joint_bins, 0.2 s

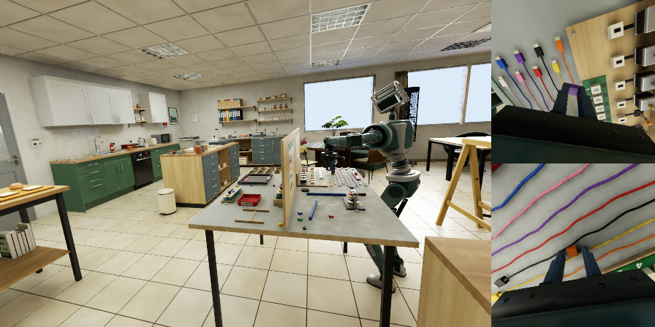R joints 76 -9 -94 71 -103 84 64, 406 134 17, 0 0 -100, -31 95 0, 32. L joints 72 95 -76 130 -92 86 -49, 301 381 112, 0 0 -100, 100 9 0, 18. Torso joints 411. Base. Camera -557 1846 492, 77 -61 -19, -63 -78 -7

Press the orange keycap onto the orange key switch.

128 128 128 128 128 128 128 0 128 128 128 128 128 128 128 0 128 128 128 128
